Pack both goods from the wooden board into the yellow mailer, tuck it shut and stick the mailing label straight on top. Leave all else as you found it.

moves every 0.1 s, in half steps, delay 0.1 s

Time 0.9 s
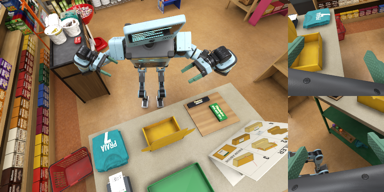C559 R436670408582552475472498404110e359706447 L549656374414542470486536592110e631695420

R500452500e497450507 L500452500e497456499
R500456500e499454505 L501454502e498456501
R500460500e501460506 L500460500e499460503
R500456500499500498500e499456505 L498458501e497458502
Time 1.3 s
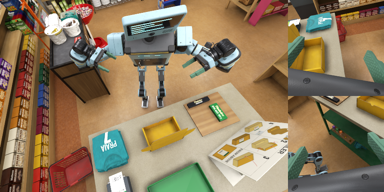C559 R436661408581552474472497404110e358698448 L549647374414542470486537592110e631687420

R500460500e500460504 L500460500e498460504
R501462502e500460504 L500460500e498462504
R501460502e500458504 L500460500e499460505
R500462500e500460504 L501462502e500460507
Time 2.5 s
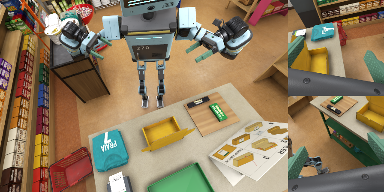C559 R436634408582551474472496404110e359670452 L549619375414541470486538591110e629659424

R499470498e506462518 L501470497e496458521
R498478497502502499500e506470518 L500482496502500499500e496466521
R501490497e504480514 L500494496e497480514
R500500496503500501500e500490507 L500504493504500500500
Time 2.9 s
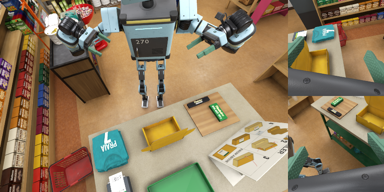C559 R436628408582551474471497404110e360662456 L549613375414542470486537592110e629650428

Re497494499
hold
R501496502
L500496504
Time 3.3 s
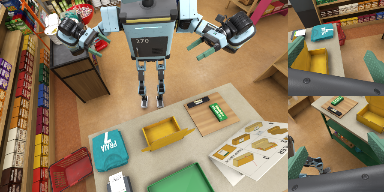C559 R436629407582552475472498404110e360661457 L549614373414542471486535592110e628650428

hold
B502497503
B506493509
B510488515
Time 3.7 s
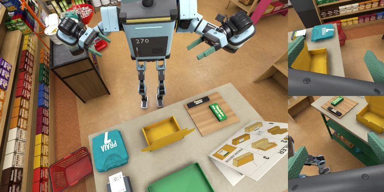C559 R436628407582552475472498404110e360660456 L549614374414542470485536592110e628650428

B513483520
L496498498 B517478525
B520475530
B523472534
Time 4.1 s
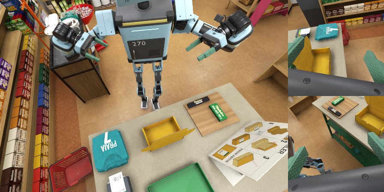C559 R433628396583552481479498402110e354660442 L548614371417542464479536591110e624650431

B525469538
B527468540
B529466542
B529465542
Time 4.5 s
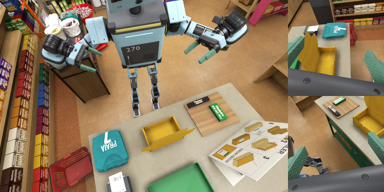C559 R430628377585552491491498400110e347660415 L547614366421542455468536588110e616650434

R500500500 B529465543
B529465543
B528467541
B527468540
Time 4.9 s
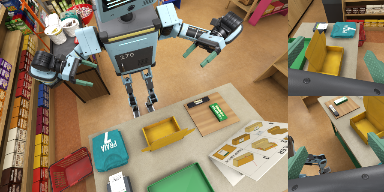C559 R429628356585552502504498400110e342660383 L546614360428542445457536583110e606650437

B525470537
B522473533
B519476529
B516480525
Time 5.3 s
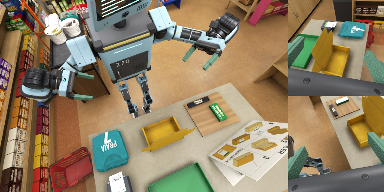C559 R430628338585552512515498401110e341660354 L547614356435542437448536578110e597650439

B513484519
B509488514
B505493508
hold
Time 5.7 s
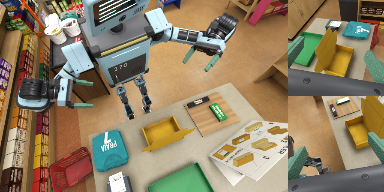C559 R432628329584552516520498402110e342660339 L547614353438542434444536575110e592650439

hold
hold
hold
hold
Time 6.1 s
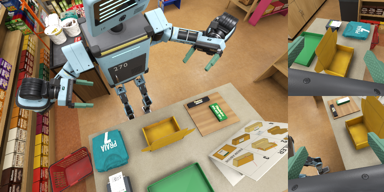C559 R432628330584552516520498402110e342660338 L548614354438542434444536575110e592650439

R506510490500500500460 L509524504503502498464
R514520477501500502460 L521550508510504497500
R525534464499500503460 L535574512513504495500
R530542452499502503460 L543588514515504494500
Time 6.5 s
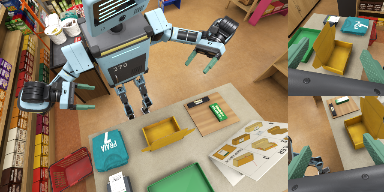C559 R435633325583553516520498402080e343662337 L552624355438547438447533578080e592653444

R532548448500502504470 L544596516516506493500
R532548448 L541596515516506493500
R532548448499500503500 L544598516518506491500
R533548446500502504500 L544598516518506491500
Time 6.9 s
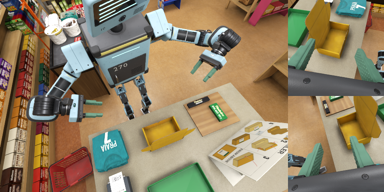C559 R441642315582555516520499402050e347664335 L560643358438557446451526583074e591656450

R533548446499502505500 L544596516516506493500
R534548447 L544596516516506493500
R532548448499502503500 L544596516518506491500
R533550446500502504500 L544596516518506491500
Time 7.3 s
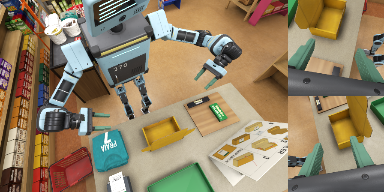C559 R449653304580557516520499402050e354668331 L570664362439567457456517588074e590659455

R533548446500502504500 L541594515516506493500
R534548447499502503500 L544596516516506493500
R532548448498502504500 L545598517518506491500
R530544449498502504500 L542592517515506491500
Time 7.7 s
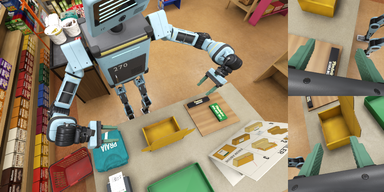C559 R457664292579560516519500402050e363671328 L580686366441574469461507592074e589662454

R525536460499502503500 L536576513514506492500
R516526472 L527556510510504494500
R506512487 L515530505
R501504497 L504510502502500499500
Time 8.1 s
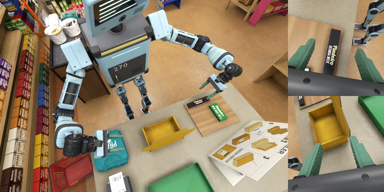C559 R462672285578561515519500402050e370673325 L587701369443580479465500594074e588666451

hold
R500500500
R500500500501500502500 L499504498
L499518498
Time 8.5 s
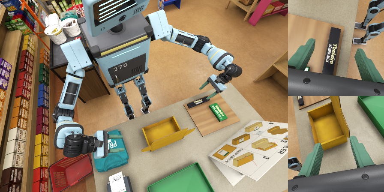C559 R462672285578561515518500402050e370673325 L587701369443580479465500594074e588666451

L497536499499500503500
L495558499499500505500
L492576498497500507500
L489580497497498507500
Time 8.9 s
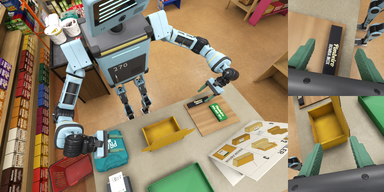C559 R462672285577562515518500402050e370673325 L586714368441577478465500594074e586670450

L490576499499498505500
L489560497
L490546494498500501500
L491534496
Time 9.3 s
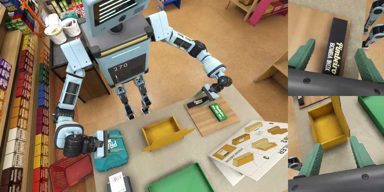C559 R462672285577562515518500402050e370673325 L584726368439576477464500593074e583675449

L492528498
L495514499
hold
L500500500
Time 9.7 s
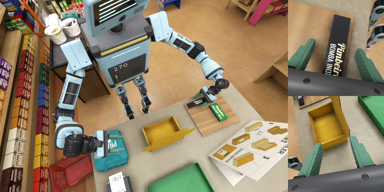C559 R462671285577562515518500402050e370673325 L582731367439575477464500593074e582678448

hold
L500500500500500500460
L500500500500500500460
L500500500500500500460
L500500500500500500473
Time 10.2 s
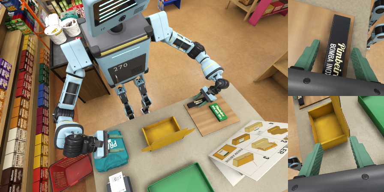C559 R462672285577562515518500402050e370673325 L582731367439575477464500593051e582678448

hold
hold
L502496499
L499474498
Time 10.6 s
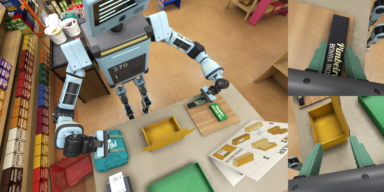C559 R462672285577562515518500402050e370673325 L582731367439575477464500593032e582678448

L494450494500500500490
L474434480
L453428465
L440430454
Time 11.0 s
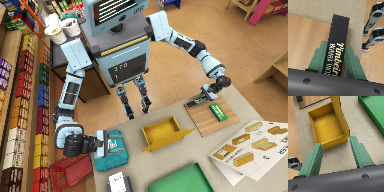C559 R462671285577562515519500402050e370673325 L577718363439576477464500593032e584674448

L433438449
L428454445
L423472441
L419488439
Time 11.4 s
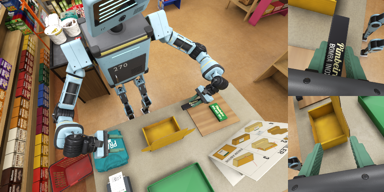C559 R462672285577562515519500402050e370673325 L563708352439576477464500593032e583674442

L417498438500502500500
L417502438
L418502437
L417504435
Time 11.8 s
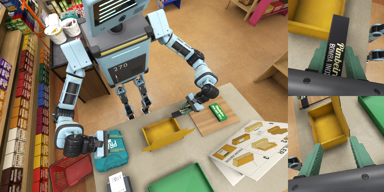C559 R462672285577562515518500402050e370673325 L545707338438575478465500594032e578678428

L418504437
L417502438
L418502437
L418504437
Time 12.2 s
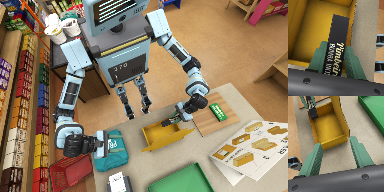C559 R462672285577562515518500402050e370673325 L525708322438575478465500594032e567680409

L420504440
L434502451
L451500461e460500464
L474500480
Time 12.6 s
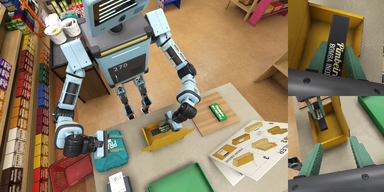C559 R461672285577562515518500402050e370673325 L510709310438575477465500594032e557680398

L492500495
hold
hold
hold
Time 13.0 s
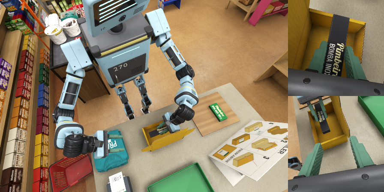C559 R462672285577562515518500402050e370673325 L509709309438575477465500594032e556680397

hold
L504522500
L510548497
L510570497
L510580497
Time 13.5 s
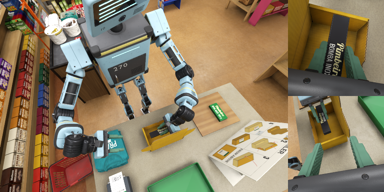C559 R462672285577562515518500402050e370673325 L511716309438575477465500594032e554682398

L505572497
L502556499
L500540500
L500528500
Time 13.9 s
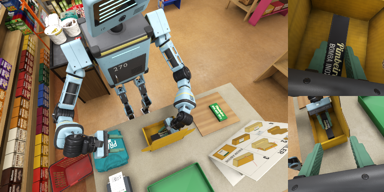C559 R462672285577562515518500402050e370673325 L512730309438575478465500594032e551685398

hold
hold
L501502502
hold
L501502502500500500540
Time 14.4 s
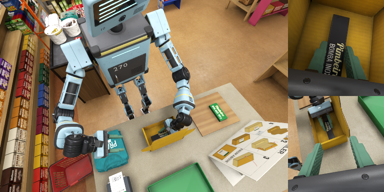C559 R461671285577562515518500402050e370673325 L511733309438575477465500594032e550685398

L500502500500500500540
L500500500500500500540
L499498498500500500535
hold
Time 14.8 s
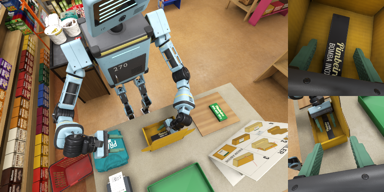C559 R462672285577562515518500402050e370673325 L512733309438575477465500594082e550686398

hold
L501496502
L508474505
L516450511
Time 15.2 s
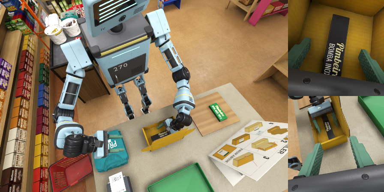C559 R462672285577562515518500402050e370673325 L512732309438575477465500594088e551686398

L528426516500498500500
L538416521500492500500
L557434525500480500500
L573464529503470501500e547504556
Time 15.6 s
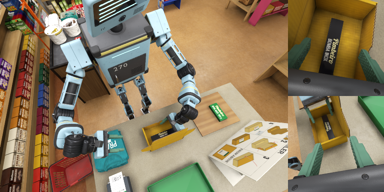C559 R462671285577562515519500402050e370673325 L519716313440576474461501592088e559682402

L580484529503464501500
L581492526500462500500
L580492525500464500500
L581494526500464500500
